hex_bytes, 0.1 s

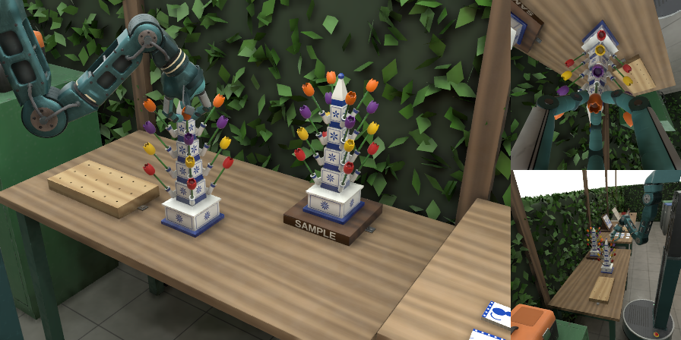R -169 485 1266, -5 85 52, -95 -19 23, 24, tips 0 -21 152, 16 9 152, -18 10 152. Base. Camera 836, -1 45 89, 100 1 0

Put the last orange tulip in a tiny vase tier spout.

800800800800800800B748007B07FD84C8307FD7B882B801800800800
